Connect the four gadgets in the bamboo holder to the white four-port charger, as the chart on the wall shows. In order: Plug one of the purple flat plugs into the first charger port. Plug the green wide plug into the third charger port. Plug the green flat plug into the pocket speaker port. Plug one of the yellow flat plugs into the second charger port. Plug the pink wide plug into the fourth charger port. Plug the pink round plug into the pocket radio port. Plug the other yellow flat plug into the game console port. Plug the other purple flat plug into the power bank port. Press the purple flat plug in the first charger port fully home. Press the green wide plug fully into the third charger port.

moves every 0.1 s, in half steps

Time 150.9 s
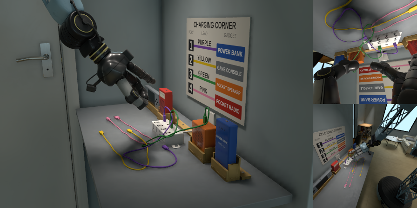C515 R494555472562578506504490599028t500473658i530625657m500524660r470622660e391403480

R473504569504520538500
R473506569504520538500
R473506569506518540500
R473506569508516539500
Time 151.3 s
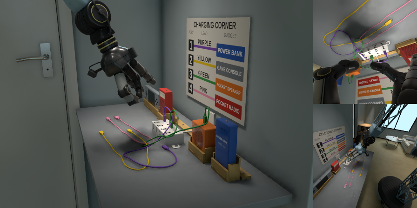C515 R488557486542591500520491597028t500473658i530625657m500524660r470622660e397397472

R475506566510514539500
R476508564510514541500
R478512562512512540500
R479518557514512540500
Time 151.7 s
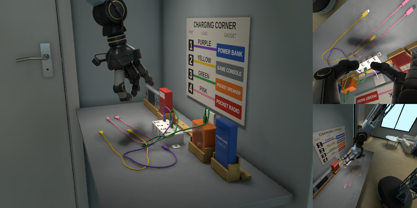C515 R482558499517598502532492594028t500473658i530625657m500524660r470622660e411397462

R481530549516512540500
R485538544518512539500
R488548533518510539500
R495552524518510539500
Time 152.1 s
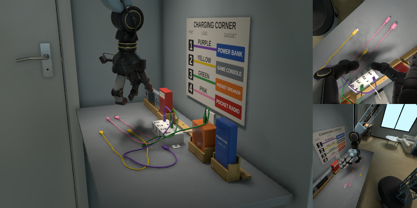C515 R478565509492599512541493591028t500473658i530625657m500524660r470622660e427407453

R499556515520512539500
R501558506522514536500e586590441
R502560500521514534500
R504562497521516534500
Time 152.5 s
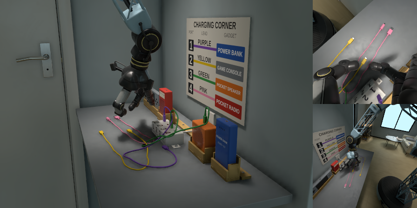C515 R477575511470592525550493586028t500473658i530625657m500524660r470622660e442424443

R505562495519516531500
R507558493515512521500
R502542498511508512500
hold
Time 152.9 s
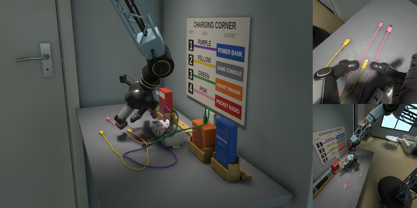C515 R478585511458583536558494581028t500473658i530625657m500524660r470622660e452440435

R500506498
hold
hold
R502500500
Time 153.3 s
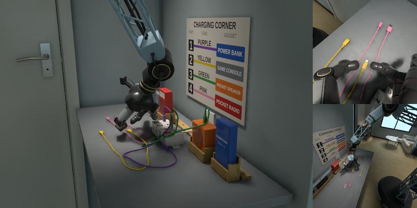C515 R478586511458583537559493581028t500473658i530625657m500524660r470622660e453441434

hold
hold
R504506499
R508512500
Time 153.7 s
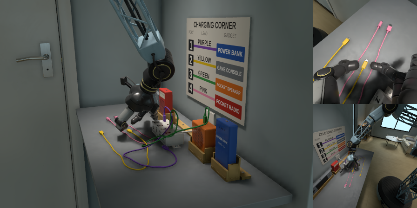C515 R478587511458583537559493581028t500473658i530625657m500524660r470622660e453441434

R510516500
R508516500498500502500
R504518499
R502522500500500500500
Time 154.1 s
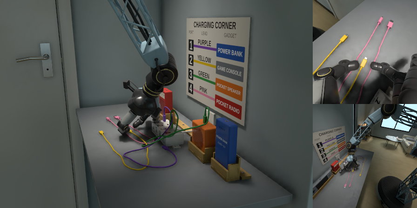C515 R480590511457583537559494581028t500473658i530625657m500524660r470623658e453445435

R500518500r500502498
R500516498r500502498
Rt500504500m500496500r500501499
Rt500500501m500495500
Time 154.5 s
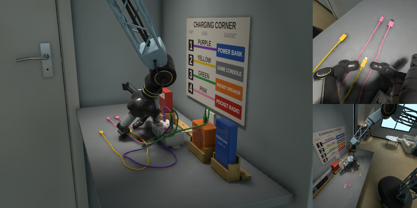C515 R479591511459583538559493581026t500474657i530625657m500523660r470624657e454446434

Rm500495500
Rt500499501m500495500
Rm500495500
Rm500495500
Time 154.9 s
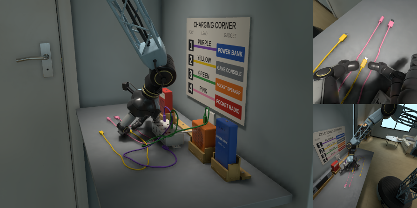C515 R479591511459583538559493581020t500474657i530625657m500517660r470624657e454446434

R502512500m500495500
Rm500495500
Rm500495500
Rm500495500
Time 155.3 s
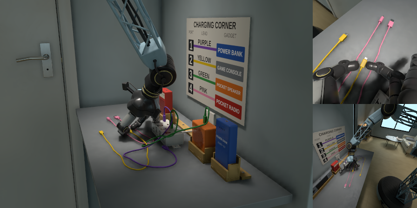C515 R479591511459583538559493581015t500473657i530625657m500511660r470624657e454446434

Rm500495500
Rm500495500
Rm500495500
Rm500498500
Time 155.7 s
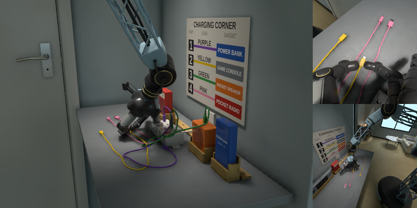C515 R480591511459583538559493580010t500473657i530625657m500507661r470624658e454446434

Rt500504500i500498502m500497498
Rt500506500i500493506m500495497r500496504
Rr500492507
Rt500506500i500493506m500495498r500490508
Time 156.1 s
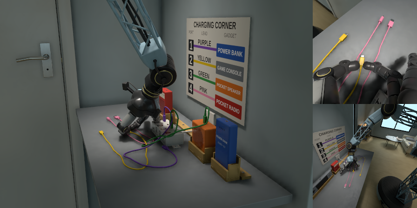C515 R480591511459583538559493581006t500475657i530619662m500505659r470624658e454446434

Ri500492506
Ri500492506
Rt500506499i500492506m500495497r500493506
Rt500507498i500494504m500493496r500492506
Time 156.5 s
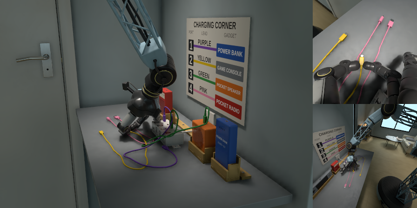C515 R480591511459583538559493581006t500476657i530611668m500505660r470623658e454446434

R500504500t500508498i500498501m500491495
R500494500t500509497i500503498m500490494
R500488500i500502498m500489494
R498482498t500510496m500487492r500492506
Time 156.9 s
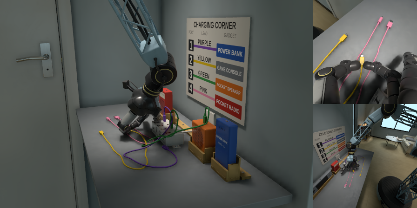C515 R480589511458583537559493581005t500477658i530611668m500505661r470617663e453445434

R500478500i500501499r500493505
R500476500t500510495i500499501m500486491r500493505
R500482500t500511495i500494503m500485490r500492505
Ri500492505r500492505
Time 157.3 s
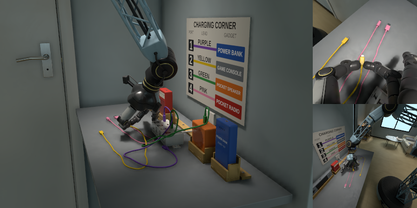C515 R480585511458583537559494581005t500477659i530607670m500506661r470608669e453442434

Ri500493504r500492505
Ri500492505r500492505
Rr500491504
R500488500
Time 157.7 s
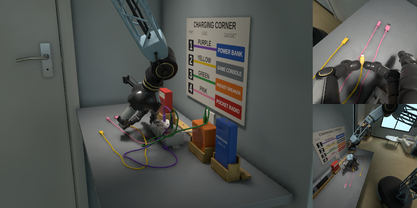C515 R480585511458583537559494581005t500478659i530599675m500506661r470598675e453442434

R500470500r500495502
R500442500
R500422498
R500416500500498492500e474422495
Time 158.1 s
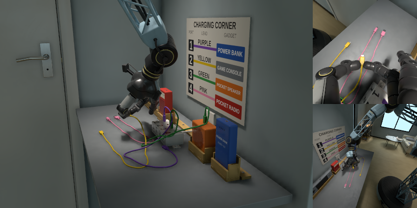C515 R480573511458583537559493580005t500478659i530598675m500506661r470595676e451434432

R498426498500494480500r500499501e464408501
R496440499499490467500t500512494m500483489
R497454495501490463500t500511494i500499500m500484490
R498464492500490461500t500513493m500482488
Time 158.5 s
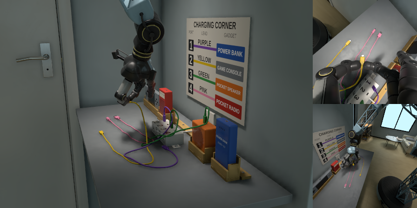C515 R480562511475590536551481584005t500478659i530597676m500506661r470595676e443416432

R500468490498488462500t500512493i500499500r500498500
R500470490496488462500i500498501m500483489r500499500
R500474488496488462500t500513492i500497501m500480486
R501478485496488462500t500515491i500498501m500478484r500501500
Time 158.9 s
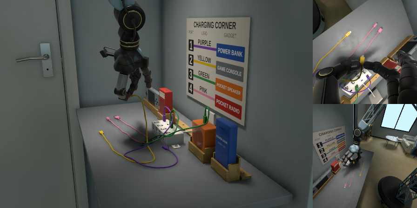C515 R480557508497594534538470588005t500478659i530595676m500506661r470593677e435402433

R502480481496488460500t500517490i500499500m500475482
R503486477496488460500t500519488m500473479
R505490474496488462500m500472478r500501500
R507496472494488462500t500520487m500472477
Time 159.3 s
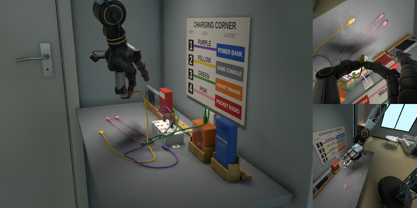C515 R482554504519593532522464591004t500478659i530594676m500505661r470595676e427394435

R507502472492488463500m500471477
R507506476492486461500t500521487
R512510477492486461500
R516512478490488461500
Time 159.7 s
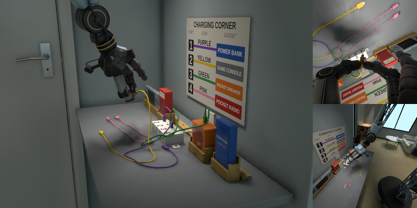C515 R484555499539587531503465594004t500478659i530594676m500505661r470595676e420391443

R519514482490488461500
R518514488488488462500e464526575
R522516489488488462500e467534576
R523516493486488462500
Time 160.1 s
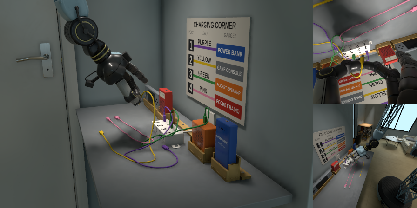C515 R489558497557577530487473595004t500478659i530594676m500505661r470595676e414395456

R524518497486488462500
R525518501484490462500
R527520501484490462500
R527520505482490463500
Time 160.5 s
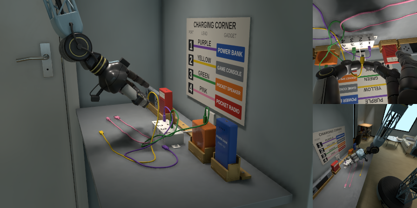C515 R494561497572564528474487596004t500478659i530594676m500505661r470595676e407406472

R530524506482492463500
R539528512485494468500
R553536518492498479500
R561536518496500491500t500519487i500499500m500473478r500499500
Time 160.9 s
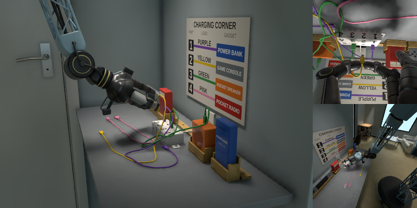C515 R503566500581552526469500595004t500478659i530594676m500505661r470595676e403421485

R552532514t500520487m500472478
R533520510t500521486m500471476
R513510505i500501500
Rt500519487m500473478
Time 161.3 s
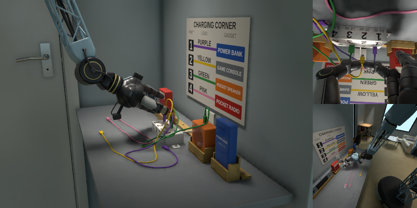C515 R509570501581552525470501595004t500478659i530594676m500506661r470594677e406428486

Rt500516490i500497501m500477484r500497501
Rt500513492i500494502m500482488r500494502
Rt500511493i500496502m500485490r500497501
Ri500501500r500501500
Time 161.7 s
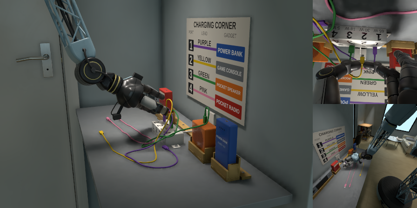C515 R509570501581552526470501595004t500478659i530590678m500506662r470590678e406428486

R500500500i500503499
R500506502500500498500
R502512502497500496500
R502516502497498496500i500502499r500501499
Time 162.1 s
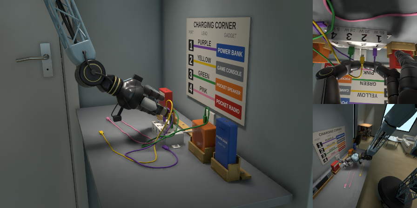C515 R509572502582551525470502595004t500478659i530593677m500506662r470593677e406430487

R502516502497498496500
R502516502
R500518502
R500514500
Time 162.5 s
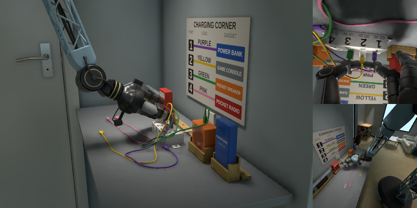C515 R509575502582551525469504595004t500478659i530594676m500506662r470594676e406434488

R500510498
hold
hold
hold
R500504498502500502500
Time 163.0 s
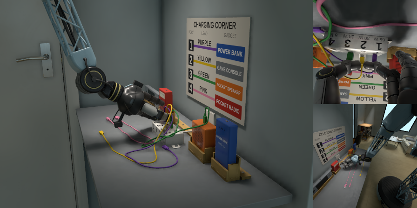C515 R510576502582551525469503595004t500478659i530594676m500506662r470594676e406435489

R500508498505502503500
R502508500
hold
R502502502t500512493m500482488r500501500
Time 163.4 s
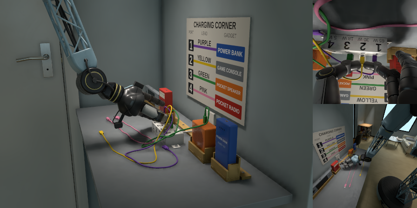C515 R510577502582551525470501595005t500478659i530594676m500506662r470594676e407435488

Rt500514491m500479485
R502504500t500516490m500476482
R500506500t500518489m500474480
R500508500t500519488m500472478
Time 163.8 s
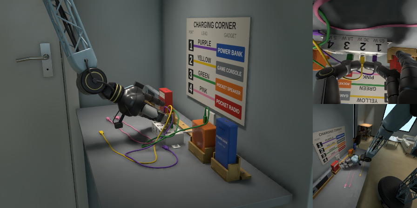C515 R510577502582551525470501595005t500478659i530594676m500506662r470595676e407435488

R500510500t500520487m500470476
R500510500
R500512500
hold
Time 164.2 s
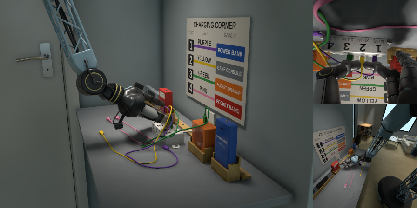C515 R510578502582551525470501595005t500478659i530594676m500506662r470595676e407436488

hold
hold
R500512500
R500516500
R500518500
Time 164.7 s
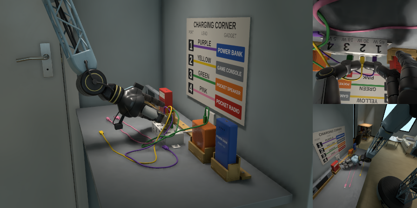C515 R510578502582551525470501595004t500478659i530594676m500506662r470595676e407437488

R500518500
hold
hold
hold
R500506500t500511494m500483489
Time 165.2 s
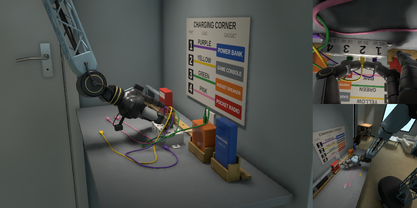C515 R510579502582551525470501595005t500478659i530594676m500506662r470595676e408438488

R500502500t500499500m500499500
R500500500m500501500
Rt500499500
Rt500499500m500502500
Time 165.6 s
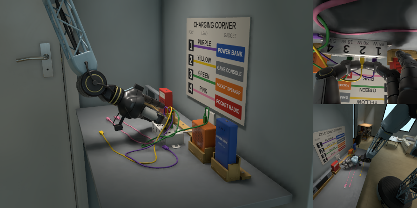C515 R510579502582551525470501595006t500477659i530594676m500506662r470595676e408437488

Rt500498500m500502500
Rt500495500i500502499m500505500r500502499
Rt500494499i500515492m500511499r500515492
Rt500492499i500520489m500515499r500517491
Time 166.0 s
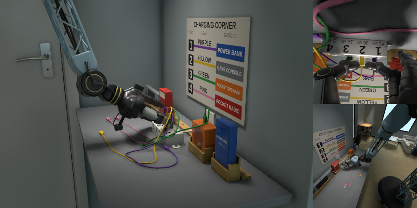C515 R510579502582551526470501595017t500473659i530601673m500513661r470602673e408437488

Rt500493499i500518490m500512499r500517490
Rt500494500i500515490r500516489
Ri500512491m500506500r500513490
Ri500509492r500510492
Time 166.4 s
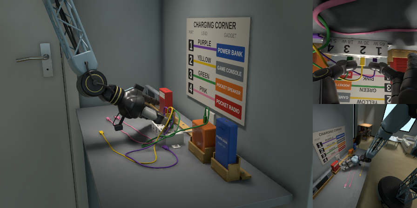C515 R510579502582551525470501595029t500468657i530621661m500520659r470622660e408437488

Ri500506495m500506501
Rr500503497
Rt500500501m500506502
hold
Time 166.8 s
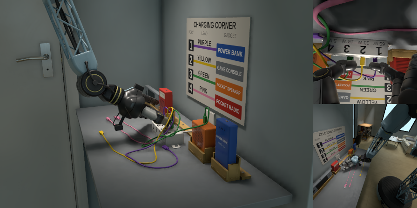C515 R510579502582551525470501595030t500467658i530625657m500521659r470622659e408437488

Rt500501500m500506502r500503497
Rt500501500
Rt500501500m500506503
Rt500502500
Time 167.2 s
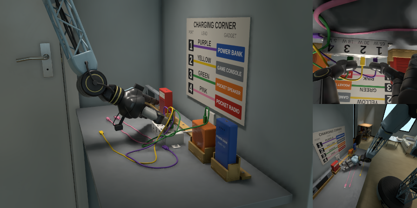C515 R510579502582551525470501595030t500468658i530625657m500521659r470622659e408437488

Rm500506503
Rm500506503
hold
Rm500506503
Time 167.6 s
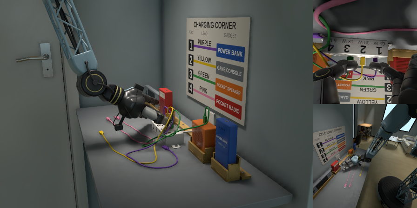C515 R510579502582551526470501595029t500469658i530625657m500522659r470622659e408437488

hold
Rm500506503
hold
Rm500506503
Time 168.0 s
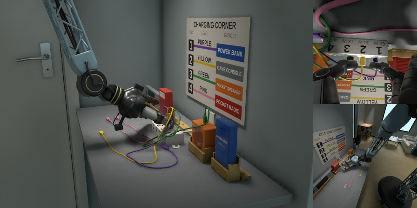C515 R510579502582551526470501595029t500470658i530625657m500522660r470622659e408437488

hold
Rm500506503
hold
Rm500506503
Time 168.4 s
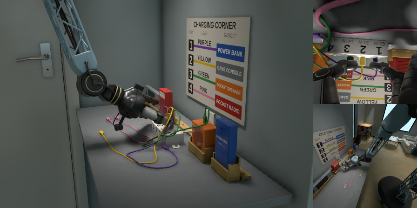C515 R510579502582551526470501595029t500470658i530625657m500522660r470622659e408437488

hold
hold
hold
hold
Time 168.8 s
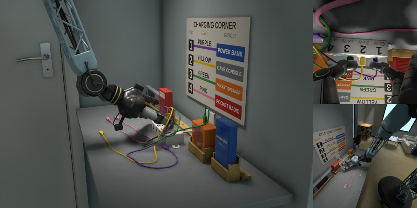C515 R510579502582551526470501595030t500470658i530625657m500522660r470622659e408437488

hold
Rm500505503
Rt500501500
hold
Rt500502500
Rt500503500m500505502
R498500500t500503500
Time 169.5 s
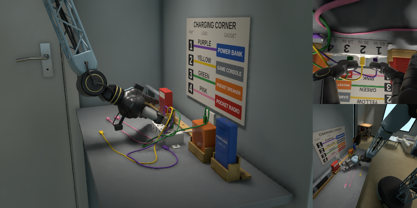C515 R510579502582551526470501595028t500471658i530625657m500522661r470622659e408437488

R487498497t500503500
R472494492t500503500
R450486486t500503500m500504501
R436474478500498500500t500501500m500499498
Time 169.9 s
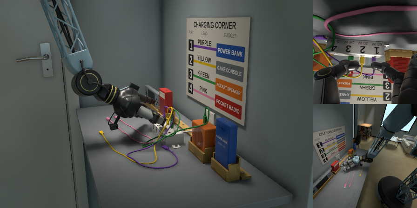C515 R505578501582551526469501595029t500474658i530625657m500527662r470622659e405434489

R436458478498488502500m500497498
R447444480497478507500
R457444490496468509500
R461452500496462511500
